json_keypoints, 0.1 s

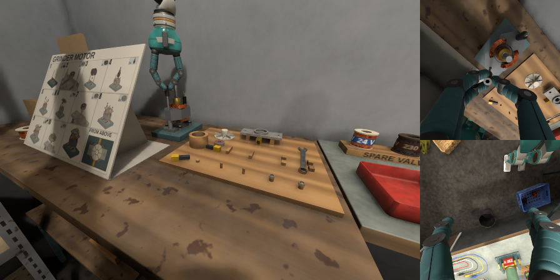R 304 -357 194, 0 0 -100, 0 100 0, 126, tips 0 -75 146, 12 74 147, -12 74 147. L 437 511 173, -3 6 -100, 85 -52 -6, 2, tips 0 10 145, 12 -9 147, -12 -9 146. Base. Head 44 23. Camera 174 65 195, 66 65 -38, 70 -71 0
{"right": {"points": [303.9, -357.4, 314.2, 304.3, -430.3, 194.1, 304.1, -284.2, 194.3], "thumb": [0.0, -74.9, 145.6], "index": [11.5, 73.6, 146.7], "middle": [-11.5, 73.6, 146.7]}, "left": {"points": [441.2, 503.8, 292.9, 446.5, 505.4, 172.6, 427.7, 516.8, 173.9], "thumb": [0.0, 10.1, 145.3], "index": [11.5, -9.0, 147.3], "middle": [-11.5, -9.1, 146.1]}, "base": [0.0, 0.0, 0.000], "head": [0.775, 0.395]}

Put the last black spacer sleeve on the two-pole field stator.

{"right": {"points": [303.8, -357.4, 314.3, 304.2, -430.4, 194.2, 304.0, -284.3, 194.4]}, "left": {"points": [441.1, 503.8, 287.0, 445.7, 505.9, 166.6, 428.6, 516.3, 167.8], "thumb": [0.0, 2.2, 142.0], "index": [11.5, -1.2, 144.4], "middle": [-11.5, -4.1, 144.0]}, "base": [0.1, 0.0, 0.000]}
